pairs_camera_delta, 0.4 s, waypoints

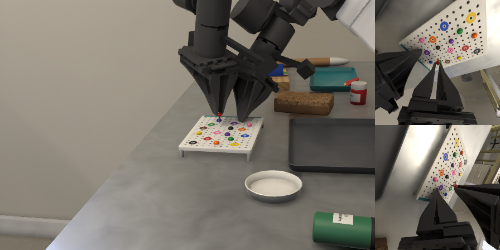R 102 -16 828, -54 84 -3, -65 -44 -62, 0. L 55 -30 805, -7 85 53, -85 23 -47, 9. Camera 1157, -7 -94 -33

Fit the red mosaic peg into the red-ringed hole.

R: position x=+0 y=-1 z=+0 rotation rx=+0.2 ry=+0.1 rz=-0.5 | L: position x=-1 y=-8 z=-2 grip=-6
